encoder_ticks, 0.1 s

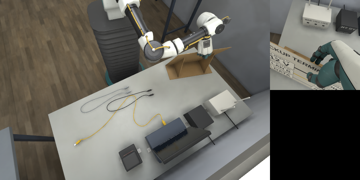R joints 16 66 96 -133 94 -76, 451 -468 1037, 35 31 -88, -3 -94 -34, 26, tips 16 26 124, 23 68 125, 6 68 125, -10 40 65, -21 39 59. Torso joints 407. Base. Camera -131 -863 1682, 12 37 -92, 96 -28 1
2236,2798,3143,536,3118,1180,26,16,26,124,23,68,125,6,68,125,-10,40,65,-21,39,59,407,0,0,2048

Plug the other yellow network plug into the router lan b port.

2260,2827,3136,566,3134,1168,26,15,25,124,23,67,125,7,68,125,-10,40,65,-21,40,59,407,0,0,2048
